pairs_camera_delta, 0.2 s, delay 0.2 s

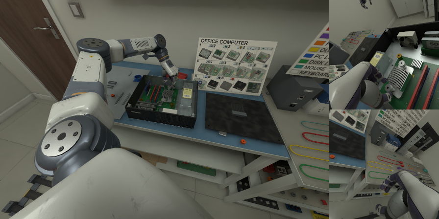R 454 219 234, 0 67 74, 71 -52 47, 37, tips 15 20 124, 24 73 125, 6 73 125, -10 40 66, -22 39 60. L 28 -146 711, -1 67 74, -74 -50 44, 13, tips 16 -27 124, 15 -67 125, 7 -43 67, -10 -41 60, -22 -40 55. Base. Head 45 48. Camera 507, 0 -67 -74

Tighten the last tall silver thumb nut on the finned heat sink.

R: position x=+0 y=+0 z=-1 grip=+1 thumb thumb_x=+0 thumb_y=+0 thumb_z=+0 index index_x=+0 index_y=+0 index_z=+0 middle middle_x=+0 middle_y=+0 middle_z=+0 ring ring_x=+0 ring_y=+0 ring_z=-1 little little_x=+0 little_y=+0 little_z=+0 | L: position x=+0 y=+0 z=-1 rotation rx=+0.3 ry=-32.6 rz=-37.0 grip=+1 thumb thumb_x=-1 thumb_y=+0 thumb_z=+0 index index_x=+1 index_y=+1 index_z=+0 middle middle_x=-1 middle_y=+0 middle_z=+6 ring ring_x=+0 ring_y=+0 ring_z=+4 little little_x=+0 little_y=+0 little_z=+2 | base forward=+0 left=+0 turn_left=+0.0 | head pan=-0.1 tilt=+0.0
